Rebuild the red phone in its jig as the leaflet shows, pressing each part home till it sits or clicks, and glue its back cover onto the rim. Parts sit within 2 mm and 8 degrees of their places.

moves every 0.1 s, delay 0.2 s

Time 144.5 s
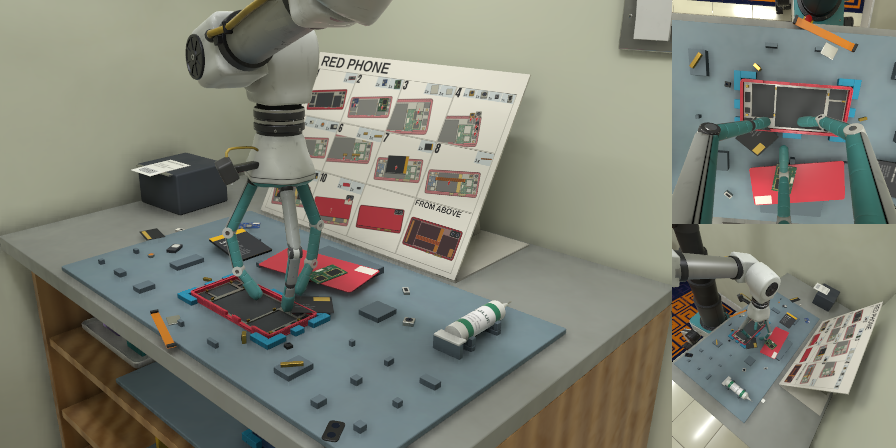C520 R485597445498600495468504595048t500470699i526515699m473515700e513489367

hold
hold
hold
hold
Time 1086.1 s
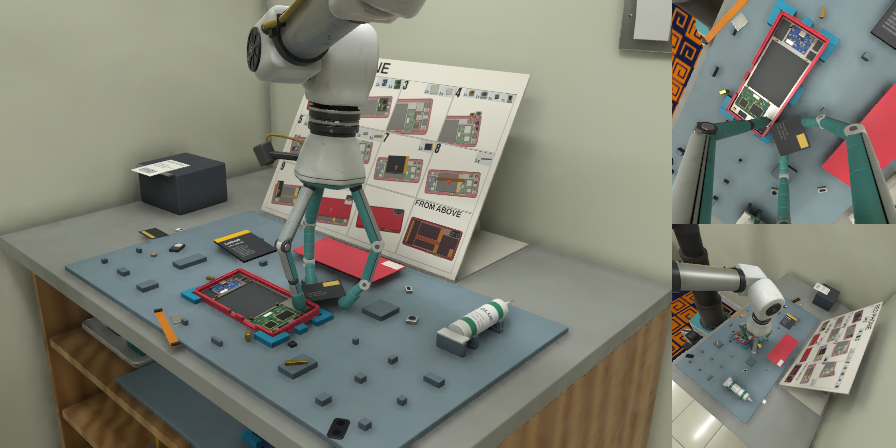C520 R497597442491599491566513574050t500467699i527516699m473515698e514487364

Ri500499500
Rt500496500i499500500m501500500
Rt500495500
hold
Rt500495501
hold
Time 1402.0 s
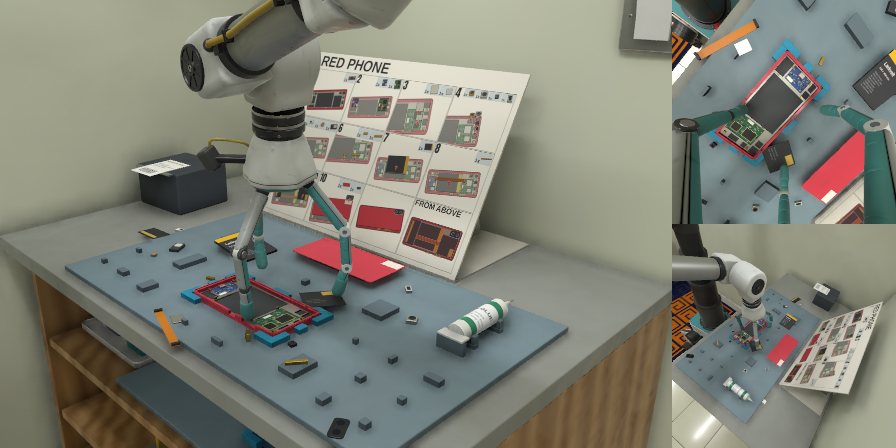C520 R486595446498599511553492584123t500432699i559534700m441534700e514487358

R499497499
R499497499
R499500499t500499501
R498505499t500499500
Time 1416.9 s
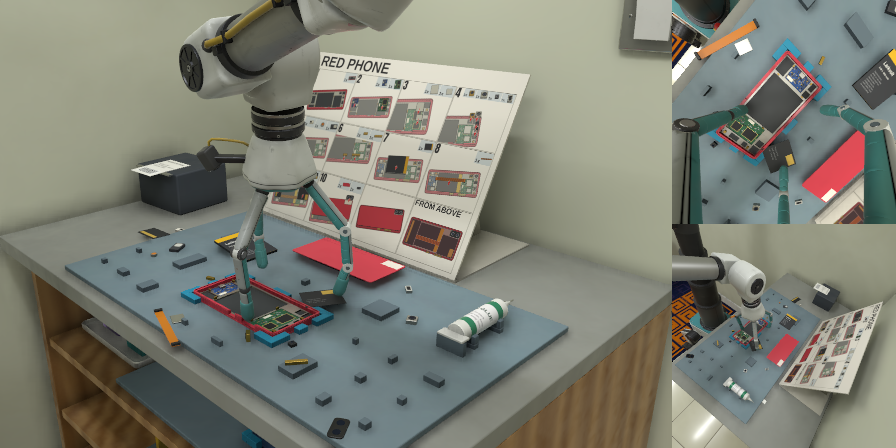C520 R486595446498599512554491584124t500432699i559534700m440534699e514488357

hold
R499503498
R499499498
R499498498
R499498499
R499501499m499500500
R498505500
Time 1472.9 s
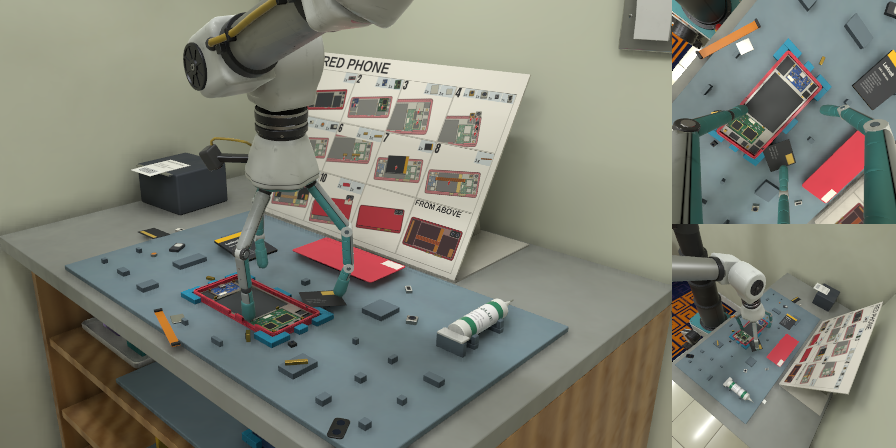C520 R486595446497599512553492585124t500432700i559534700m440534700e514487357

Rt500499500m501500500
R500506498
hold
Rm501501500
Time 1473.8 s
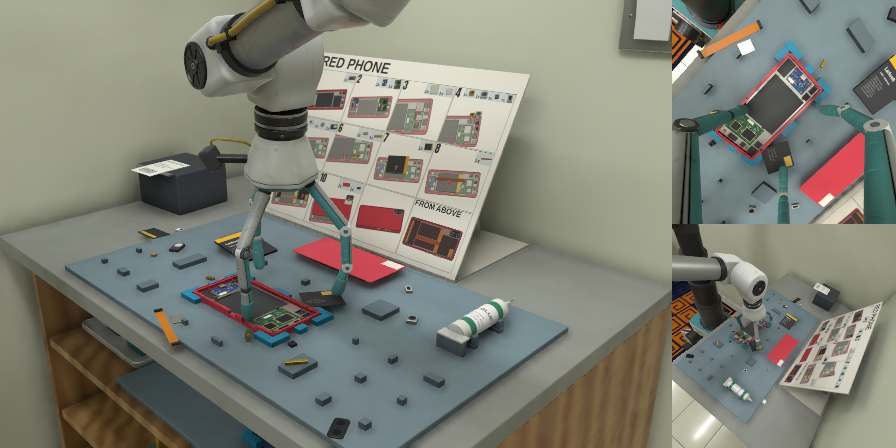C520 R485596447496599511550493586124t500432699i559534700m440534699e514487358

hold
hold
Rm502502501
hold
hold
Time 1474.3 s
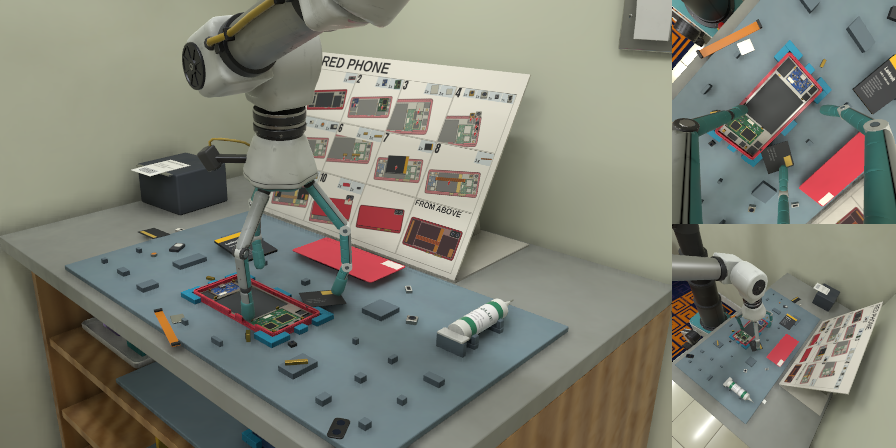C520 R485595447497599511551492586124t500432699i559534700m440534699e514487358

Rt500499501
hold
hold
Rm502503501
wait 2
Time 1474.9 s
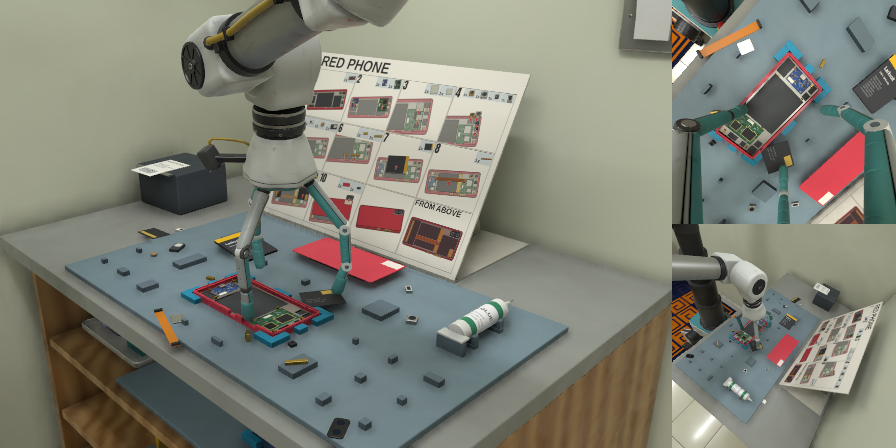C520 R485595447497599511551492586124t500431700i559534700m441534699e514487358

R500502497501501500500
R501497496501503500500
R501496496t500499499
Rm499499499
R499498498501500500500
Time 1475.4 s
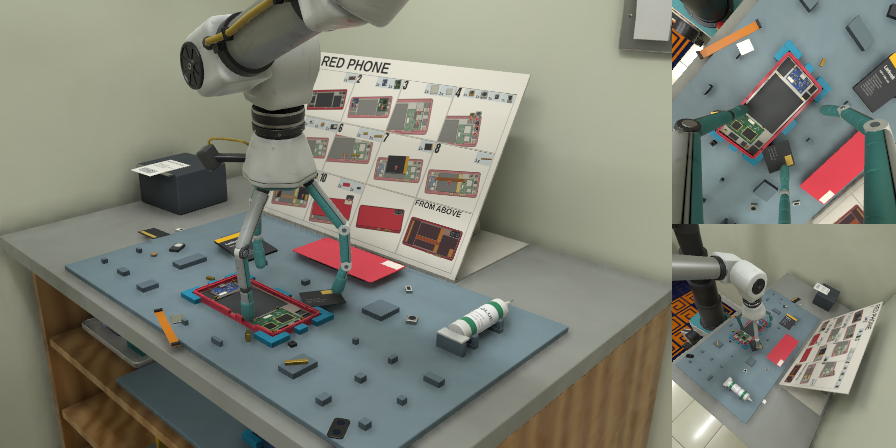C520 R486595446498599511552492585124t500432700i559534700m442536700e514487357

R498500500t500501500m498498499
R498505500m499499500
R498509500
R497510501500498501500
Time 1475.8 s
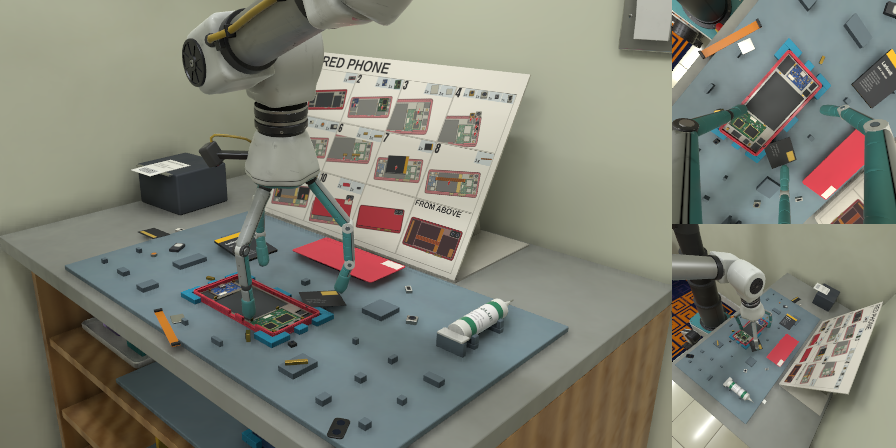C520 R486594446498599512553491584124t500431699i559534700m441535699e514487356

R497508501500496500500
R498507500500496500500
Rt500499501
hold
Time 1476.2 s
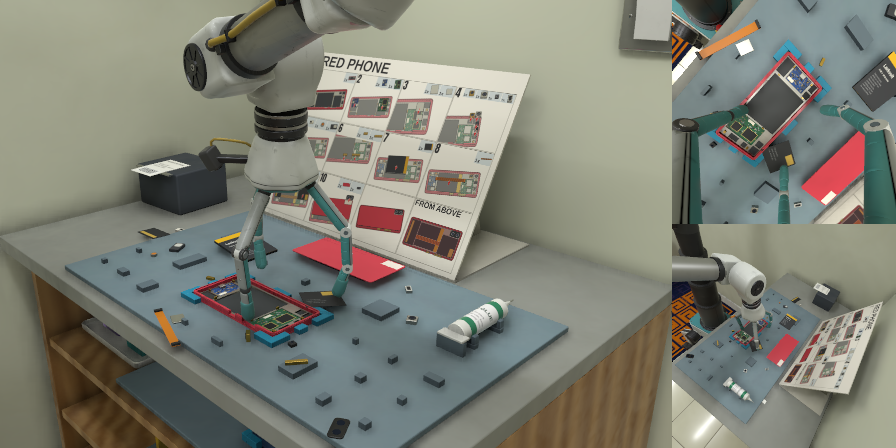C520 R486595446496599511552492585124t500432699i559534700m440534699e514487357

hold
hold
hold
hold
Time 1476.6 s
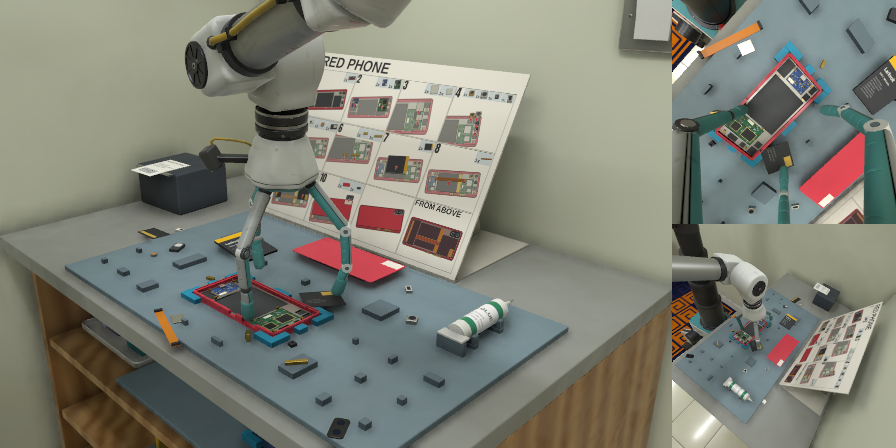C520 R485596447496599511550493586124t500432700i559534700m440534699e514487358

hold
hold
hold
Rm501500500
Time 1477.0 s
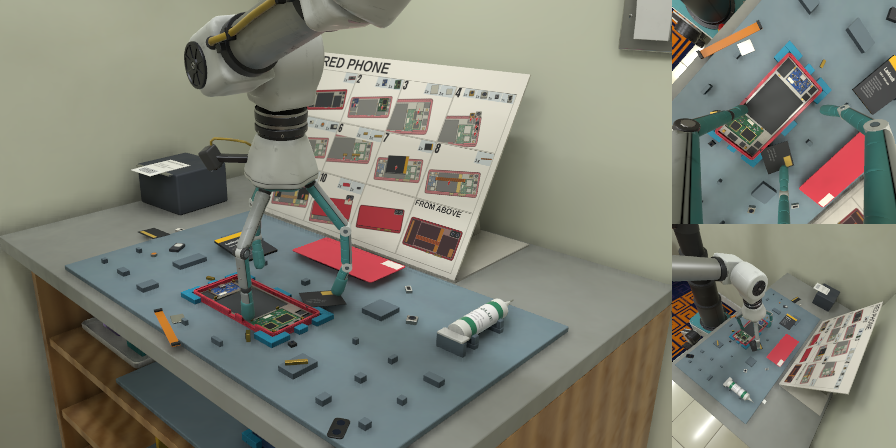C520 R485595447496599511550493586124t500432700i559534700m441534699e514487358

hold
hold
hold
Rm501499501
Rt500499500
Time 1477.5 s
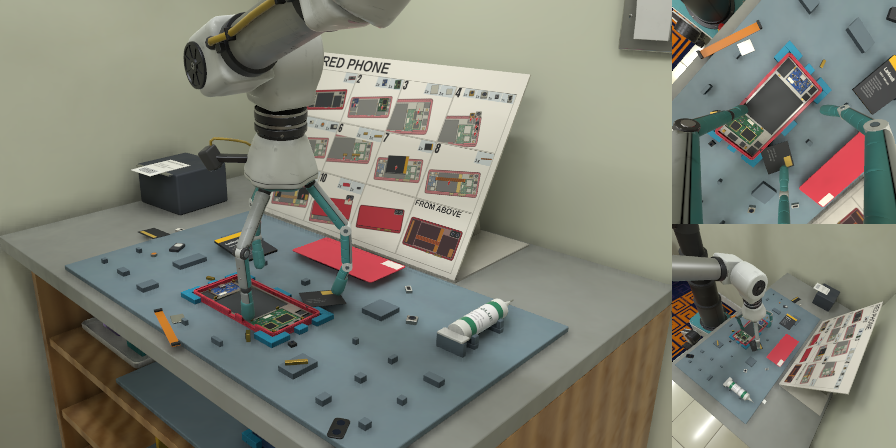C520 R485595447496599511551493586124t500432700i559534700m441534699e514487358

hold
hold
hold
R500506497
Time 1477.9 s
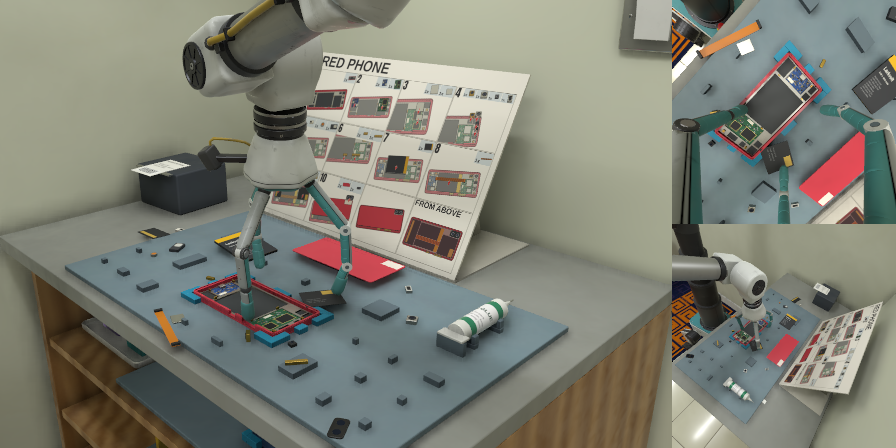C520 R485595447497599511551492586124t500431699i559534700m441534699e514487358

R501501496501501500500e501497499
R501496496501503500500
R502496496
R501496497501502499500
Rm499500500
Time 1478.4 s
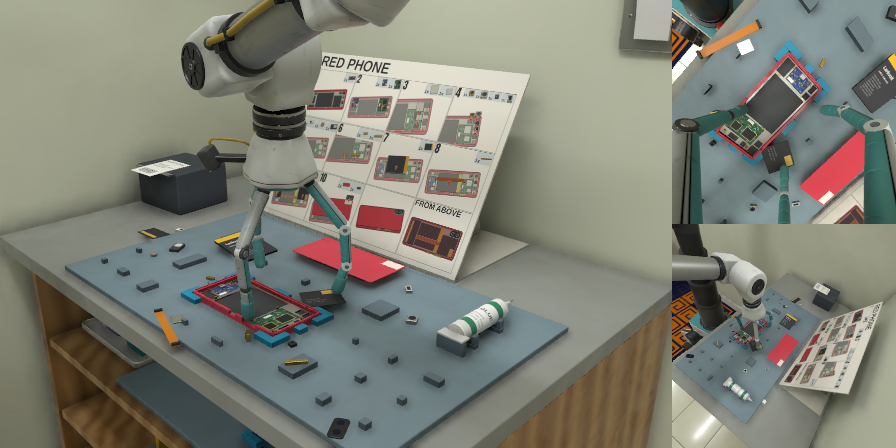C520 R486595446497599511552492585123t500432700i559534700m442534700e514487357

R498500500t500501500
R498505500500500500500m499501500
R498509500499500501500
R497509501499498501500
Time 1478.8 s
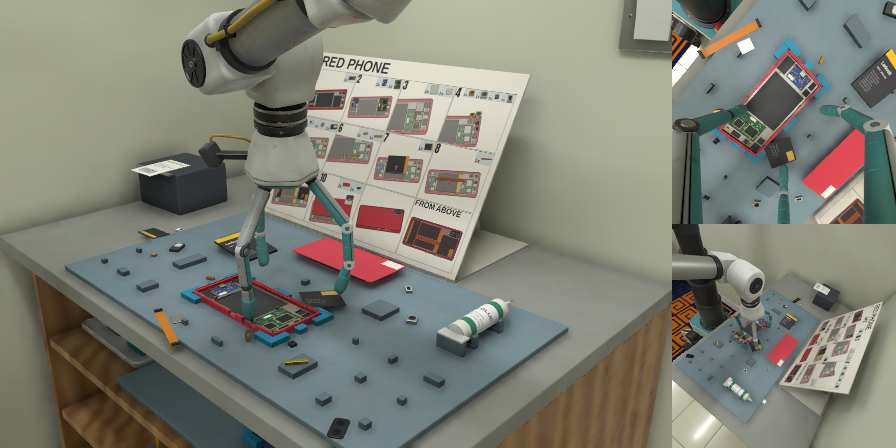C520 R486594446498599512553491584124t500431700i559534700m441534700e514486356

R497508501500496500500
R498507500500496500500
R499506499
hold
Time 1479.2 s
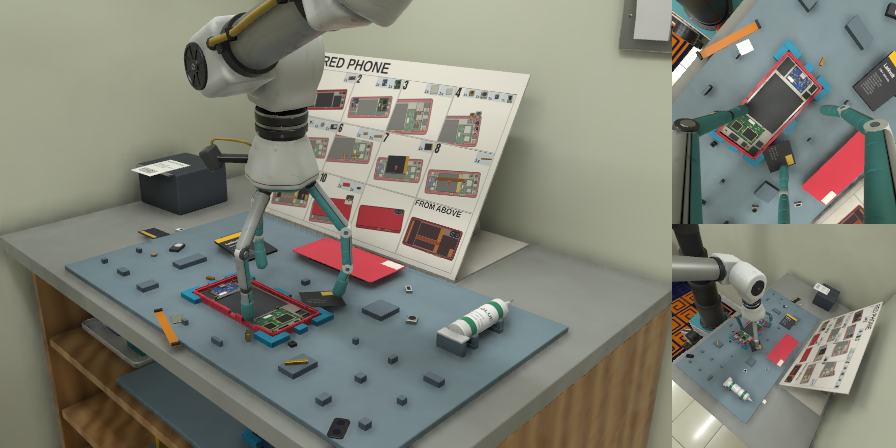C520 R486595446496599511552492585124t500432699i559534700m441534700e514487358

R500505498501499499500t500499500
Rm501499500
hold
hold
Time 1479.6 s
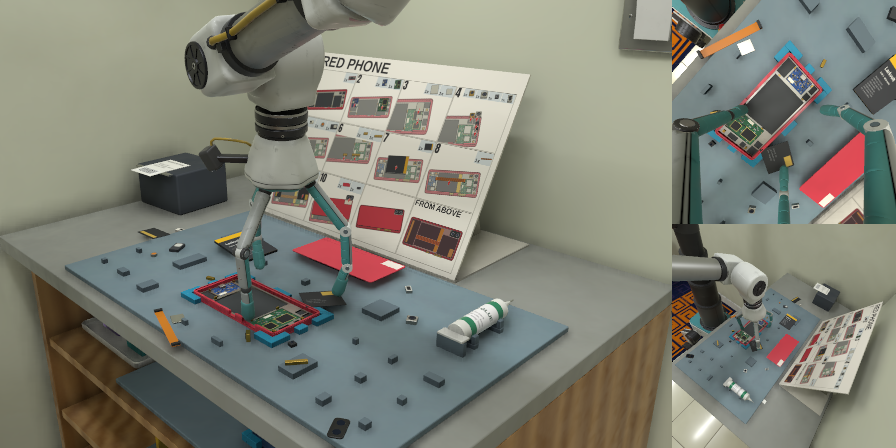C520 R485596447496599510551493586124t500432699i559534700m440534700e514487358

hold
Rt500500501
Rm502500500
hold
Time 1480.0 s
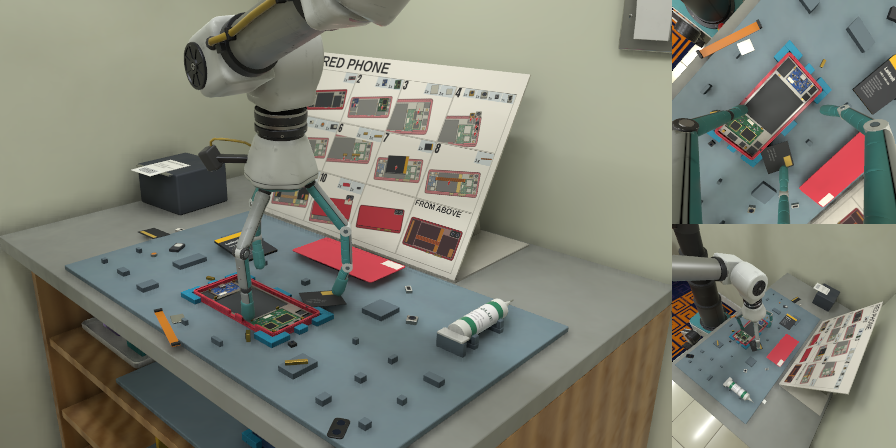C520 R485596447496599511551493586124t500431699i559534700m440534699e514487358

hold
Rm502499501
hold
hold
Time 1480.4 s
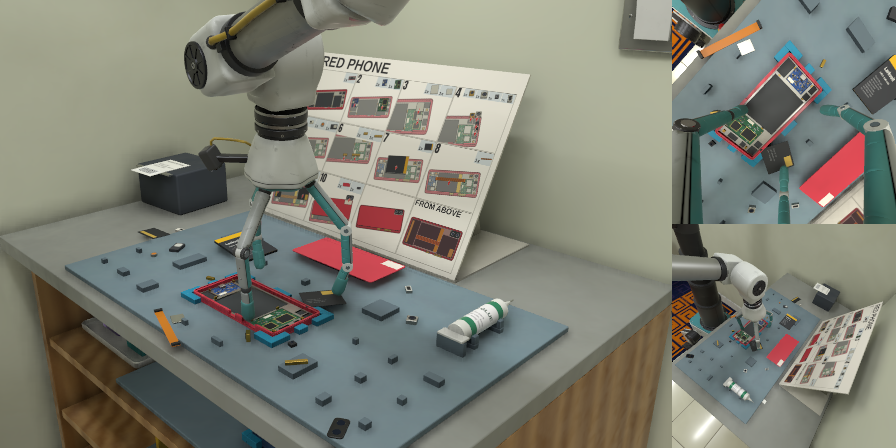C520 R485595447496599511551493586124t500432700i559534700m440535699e514487358

hold
hold
hold
hold
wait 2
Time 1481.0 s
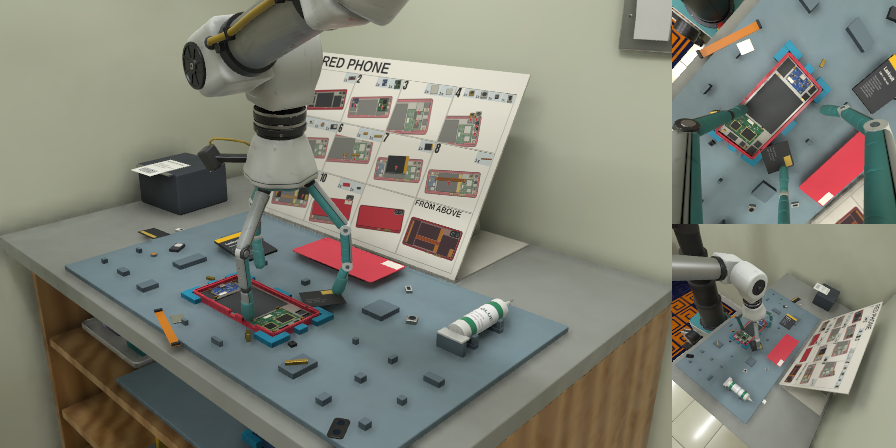C520 R485595447497599511551492586124t500431700i559534700m440534699e514487358

R501501496501501500500m503499501
R501496496501503500500
R501496496
R501496497501502499500m500499500
Rm498500500
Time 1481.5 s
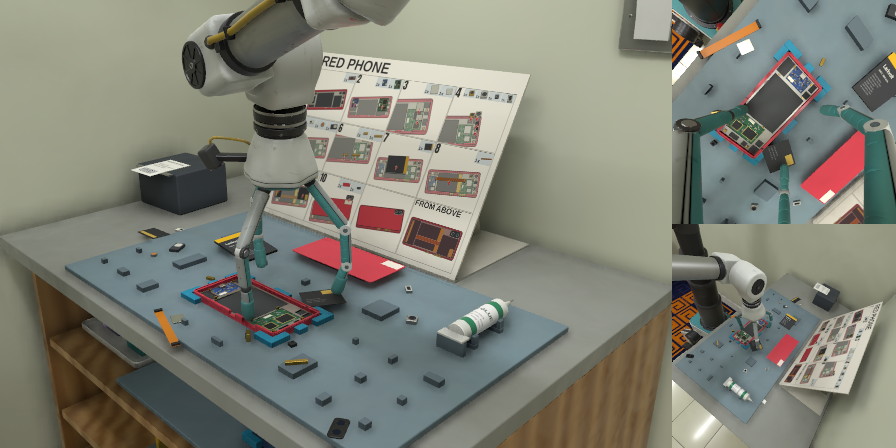C520 R486595446497599511553492585122t500432700i559534700m443534700e514487357

R498500500
R498505500500500500500
R498509500500499501500
R497510501500497501500
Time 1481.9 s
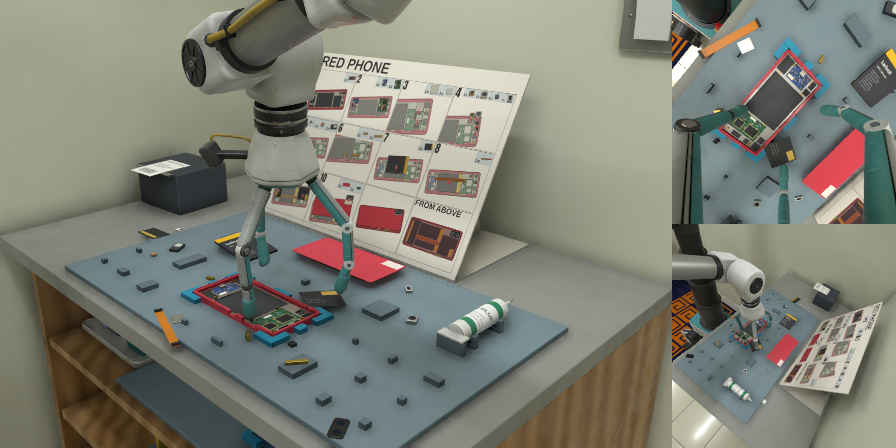C520 R486594446498599512553491584123t500431700i559534700m442534700e514486356

R496508501500496500500
R497507500500496500500
hold
Rt500500499
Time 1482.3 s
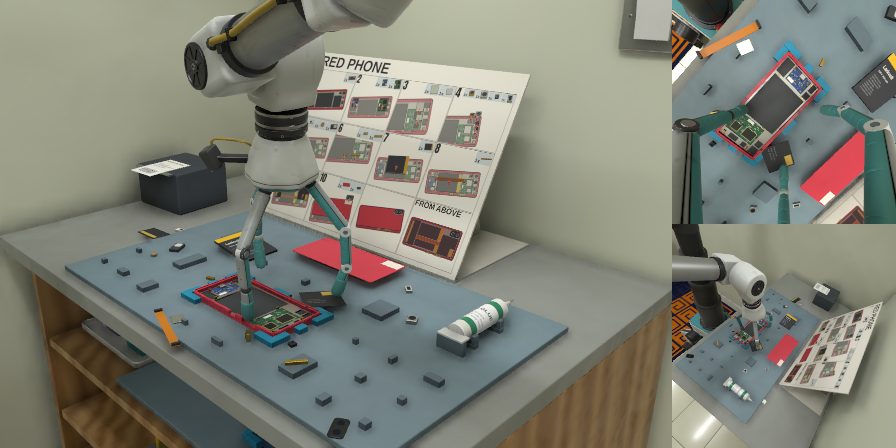C520 R486595447496599511551492586123t500432700i559534700m441534700e514487357

hold
hold
Rt500500501m500501500
hold
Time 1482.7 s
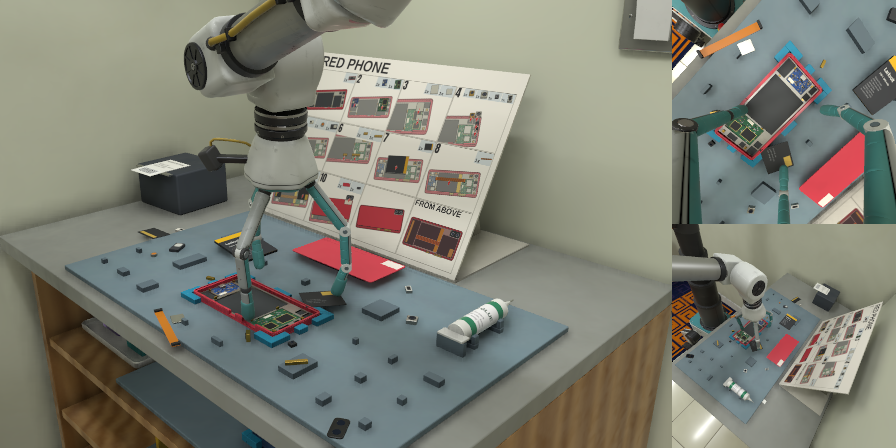C520 R485596447496599511550492586124t500432699i559534700m441534700e514487358

hold
hold
hold
Rt500499501
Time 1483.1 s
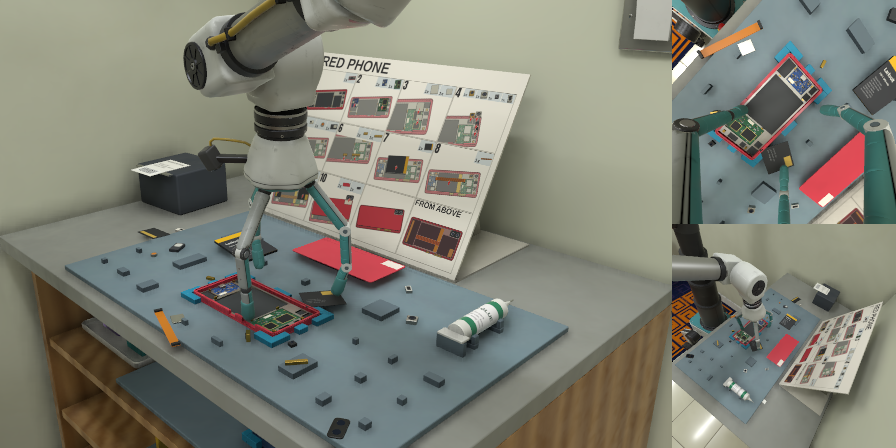C520 R485595447496599511550492586123t500432699i559534700m441534699e514487358

hold
hold
Rt500499500
hold
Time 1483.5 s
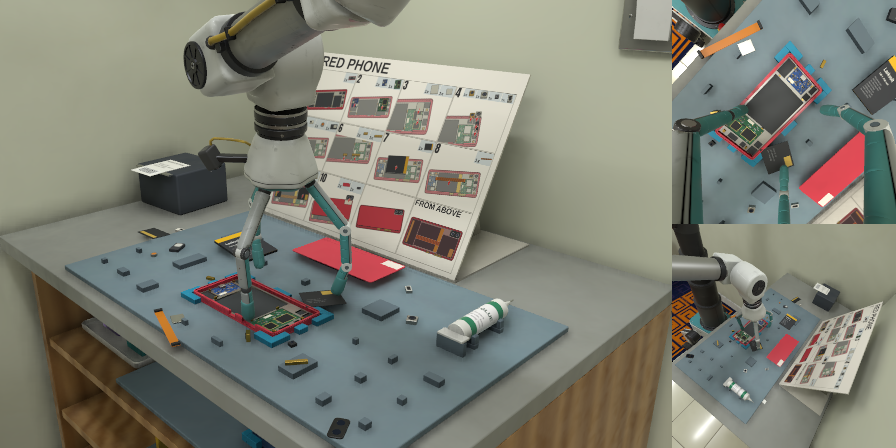C520 R485595447496599511550493586123t500432700i559534700m441534699e514487358

Rm499500500
hold
hold
Rt500499500
hold
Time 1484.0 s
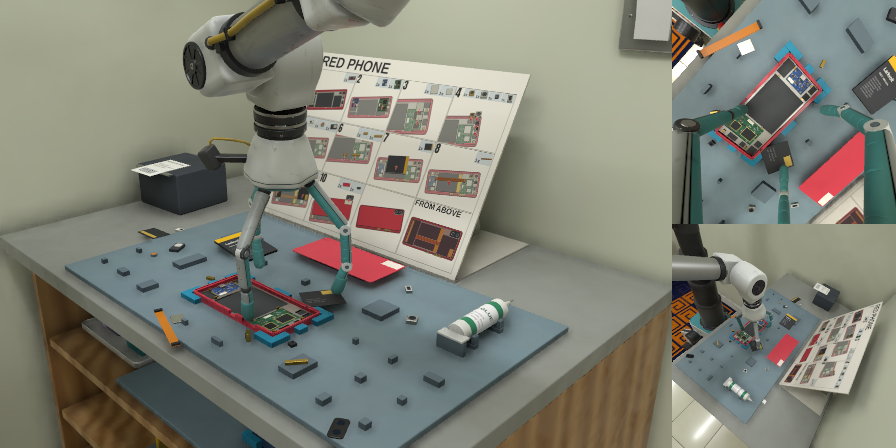C520 R485595447496599511550492586124t500432700i559534700m441534699e514487358

R501501496501502499500
R502496496501504499500m499501501
R502495496
hold
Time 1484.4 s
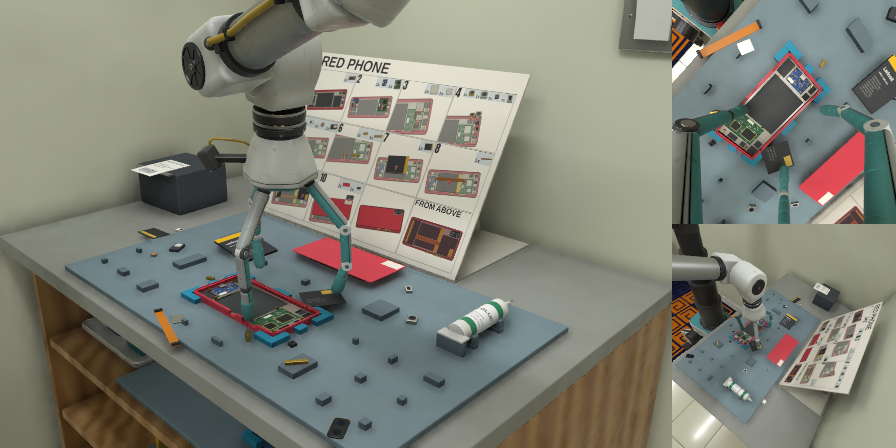C520 R486595446497599511551492586124t500432700i559534700m441534699e514487358

Rm501499500
R497501500t500501500
R498505500500500500500
R498509500499500501500
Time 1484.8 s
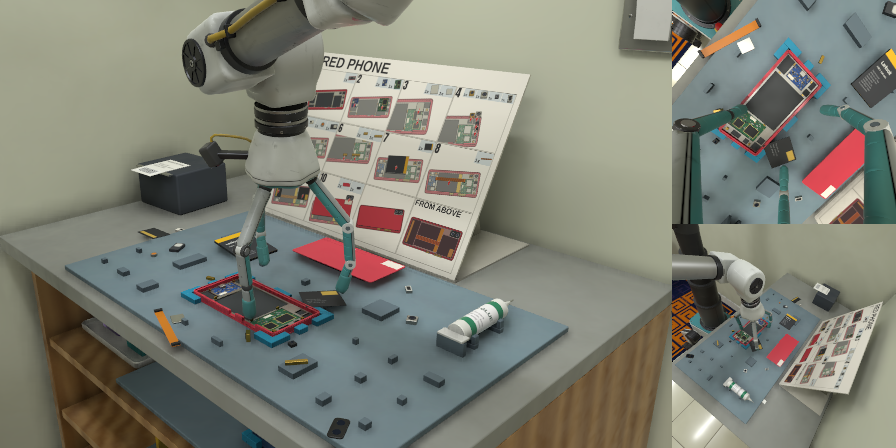C520 R487594446498599512553491584125t500431700i559534700m440534700e514487356

R498509500499498501500
R497508501500496500500
hold
R499506499501497499500
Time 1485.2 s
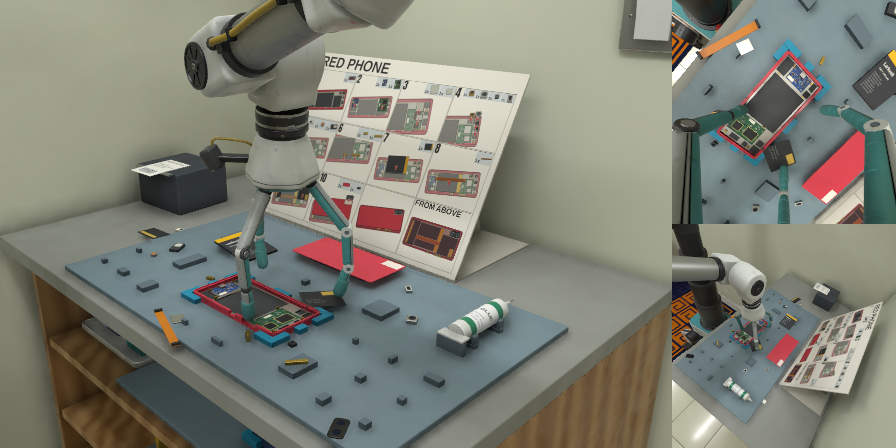C520 R486595446496599511553492585123t500432700i559534700m441534700e514487357

Re500499503
Rt500499500
hold
hold
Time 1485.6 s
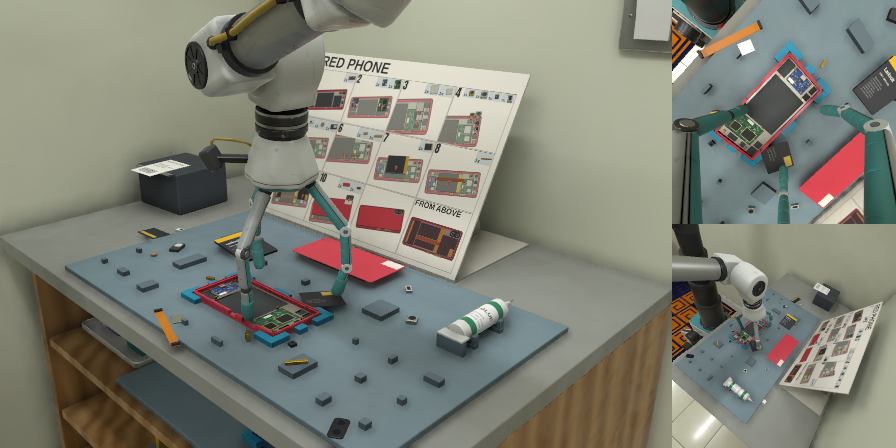C520 R485596447496599511550493586124t500432699i559534700m440534699e514487358

Rm501501500
hold
hold
Rt500499501
hold
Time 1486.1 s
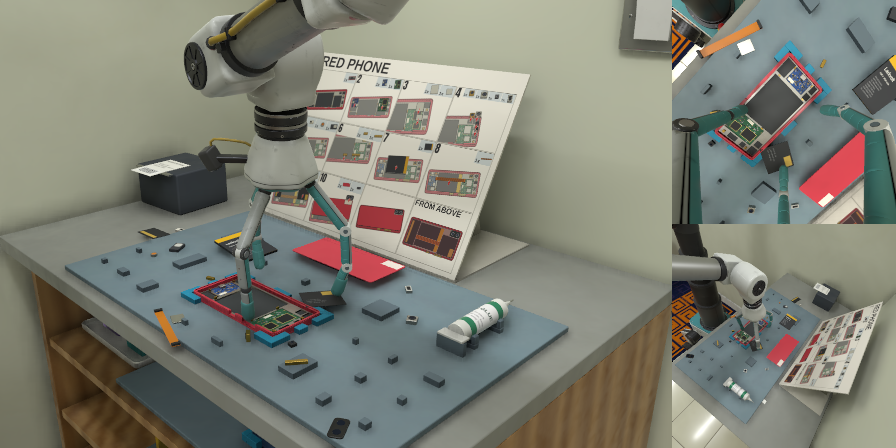C520 R485596447496599511550493586124t500432699i559534700m441534699e514486358

hold
hold
hold
hold
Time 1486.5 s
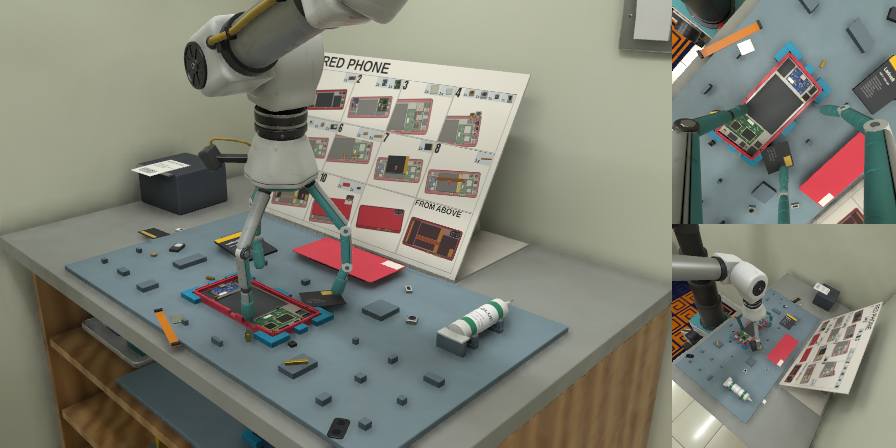C520 R485595447496599511550493586124t500432700i559534700m441534699e514486358

hold
hold
Rm500501501
hold
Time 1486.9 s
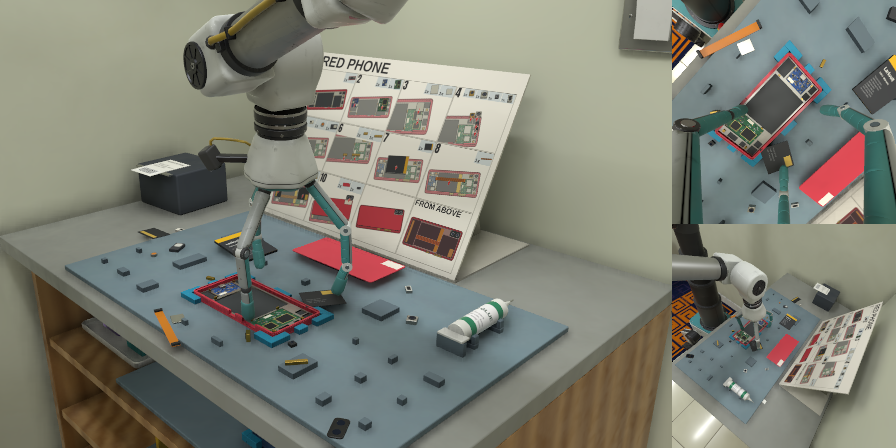C520 R485595447496599511550492586124t500431700i559534700m441534699e514486358

hold
hold
R501501496501501500500
R502496496501503500500
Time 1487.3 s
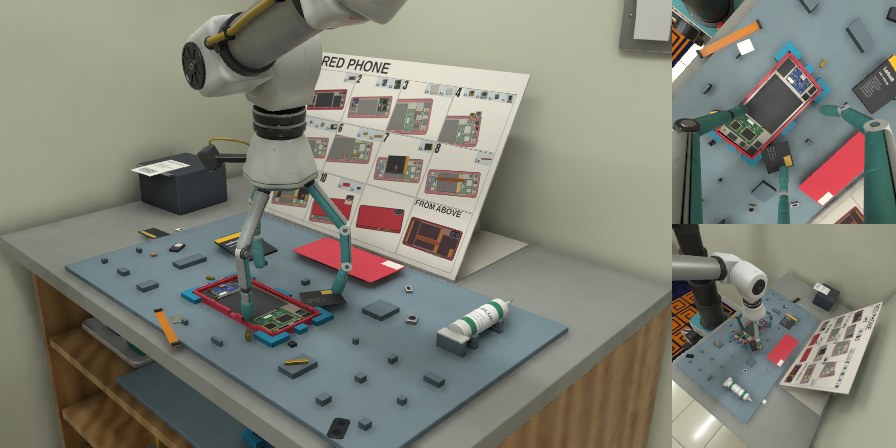C520 R485595447497599511550492586124t500431700i559534700m441534699e514486358

R502495496501503500500t500499500m500501501
hold
Rt500500499m500499500
R498500500t500501500m500499499
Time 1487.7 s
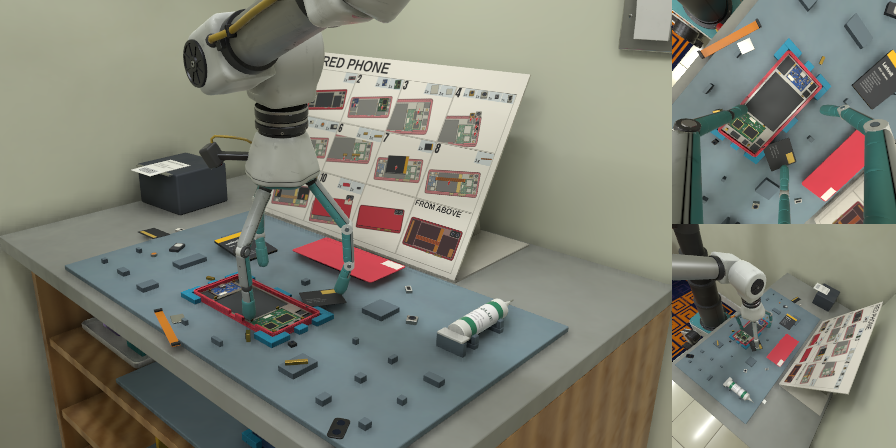C520 R486594446497599512553492584124t500431700i559534700m441535700e514486357

R498505500
R498509500
R497510501500498500500
R496508501500496500500
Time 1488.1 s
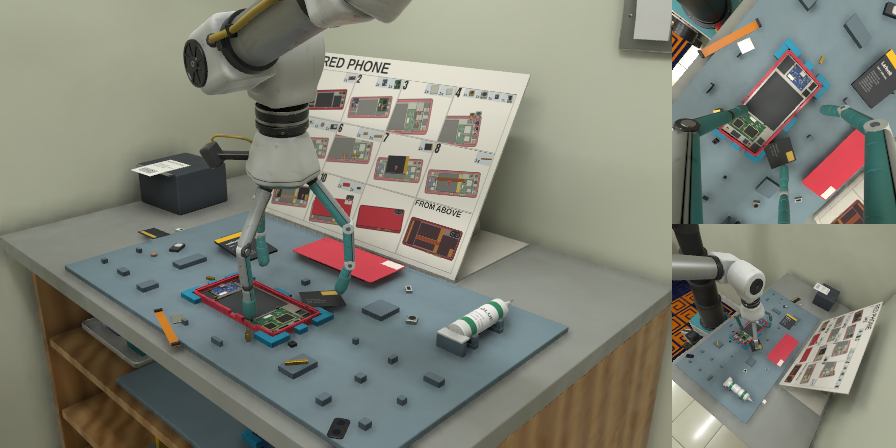C520 R486595446497599512553491584124t500432700i559534700m441534699e514486356

hold
hold
Rt500499500
hold
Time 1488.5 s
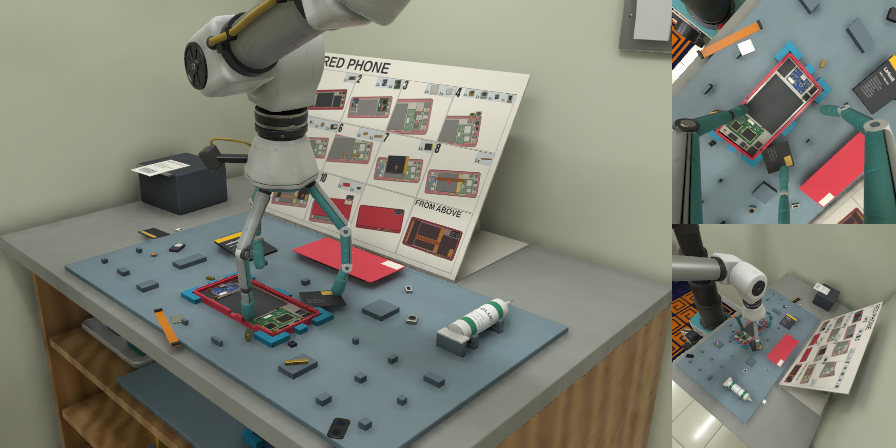C520 R485595446496599511550493586123t500432699i559534700m441534699e514487358

hold
hold
hold
hold
hold
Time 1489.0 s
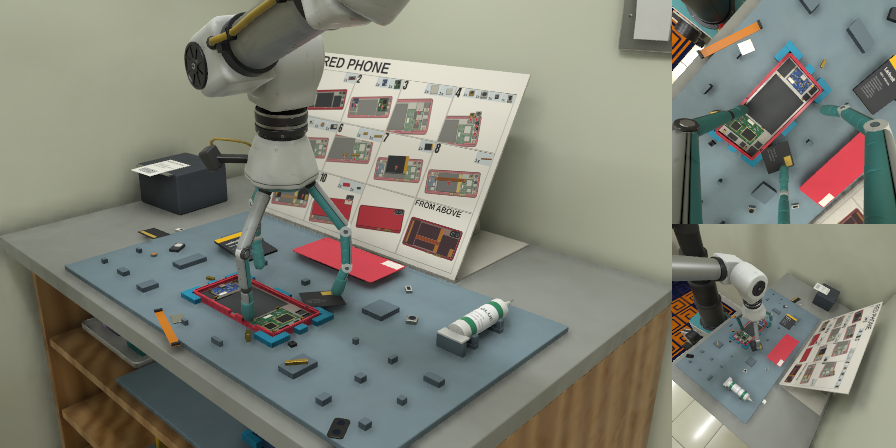C520 R485596447496599511550493586123t500432699i559534700m441534699e514487358

hold
hold
Rm499500501
hold
Rt500499501
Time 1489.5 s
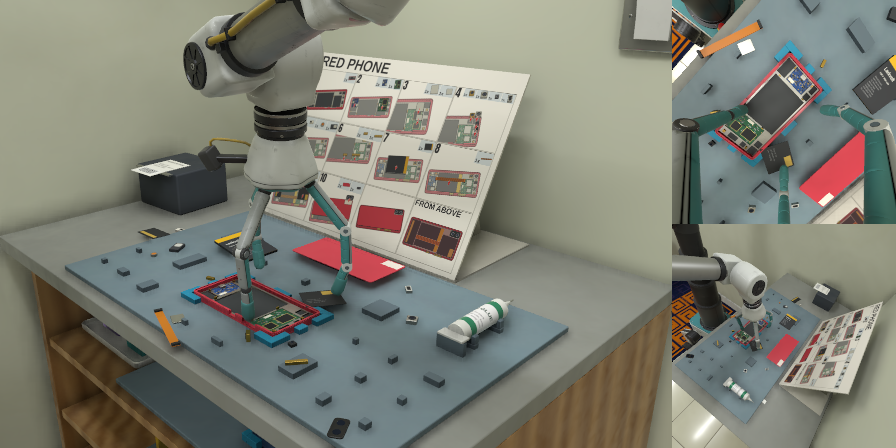C520 R485595447496599511550492586123t500432699i559534700m441534699e514487358

R500506498
hold
Rm499501500
Rt500499500
hold
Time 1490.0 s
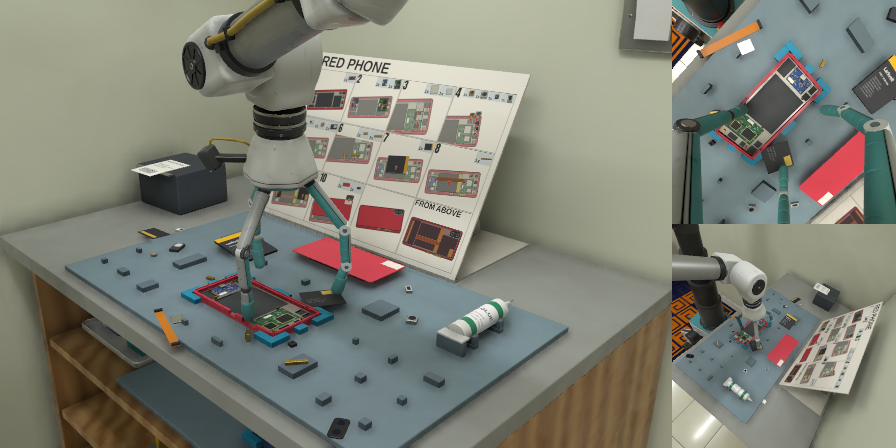C520 R485595447497599511550492586124t500431700i559534700m441534700e514487358

R500506497
R501501497501501500500
R502496496501503500500
R502495496
R500496497501502499500
